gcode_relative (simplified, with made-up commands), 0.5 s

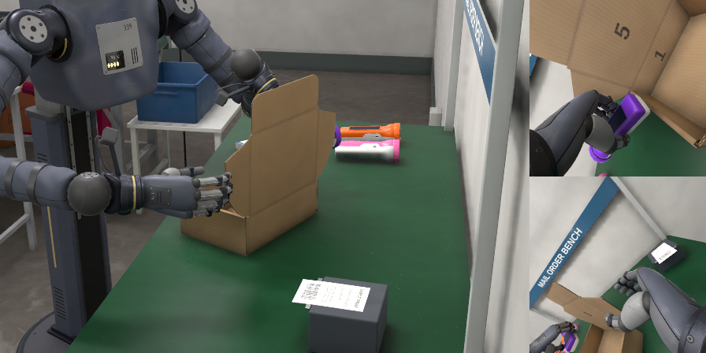R 590 -222 965, -2 100 -9, 100 1 -3, 48, tips 15 15 124, 21 78 125, 4 78 125, -13 79 121, -28 81 109. L 503 179 894, 21 38 -90, -95 31 -9, 39, tips 16 -20 124, 21 -74 126, 4 -74 126, -13 -72 121, -27 -69 109. Base. Camera 1456 -1182 1478, -57 73 -37, 79 61 -1

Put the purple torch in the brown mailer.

T1 G91 G1 X0.0 Y0.0 Z0.0 A0.0 B0.0 C0.0 S47.9
T2 G91 G1 X2.3 Y-115.3 Z-0.9 A-0.7 B-2.1 C11.8 S24.4
